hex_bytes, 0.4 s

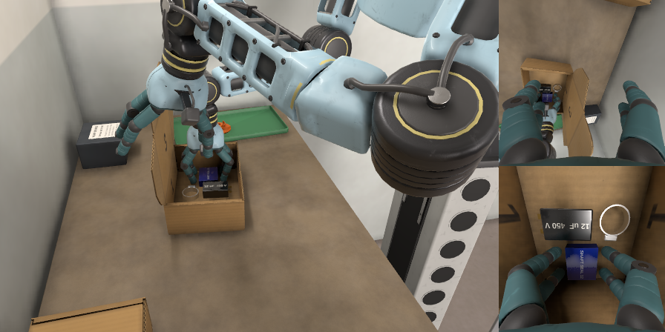R -103 531 771, 0 100 -1, -100 0 -9, 55, tips 19 -36 131, 19 35 131, -19 35 131, -19 -35 131. L -133 304 532, -32 94 15, -91 -25 -33, 112, tips 19 66 131, 19 -66 131, -19 -66 131, -19 66 131. Base. Camera 554, 0 55 83, 100 1 0

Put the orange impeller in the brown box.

80A8026ED8008008007FD8008117FF8007F38008007F480080080C800800800800800800800001800800800800800800800800800800800800800800800
